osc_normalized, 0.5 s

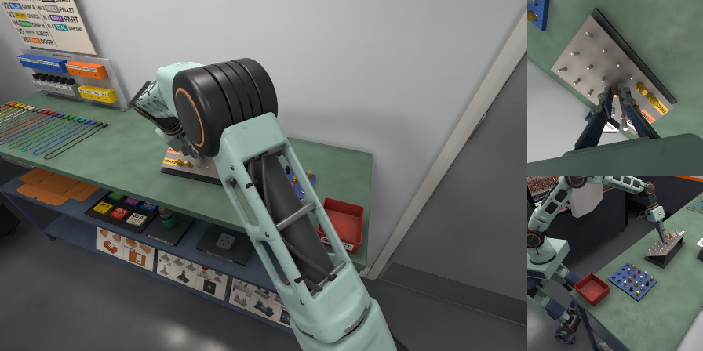R 679 235 89, 47 -21 -86, -46 77 -44, 14. Base. Camera 3 123 562, 74 -11 -66, -15 -99 0

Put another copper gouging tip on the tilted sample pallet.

[0.000, 0.001, -0.003, 0.000, 0.000, 0.000, 0.61, 0.000, 0.000, 0.000]
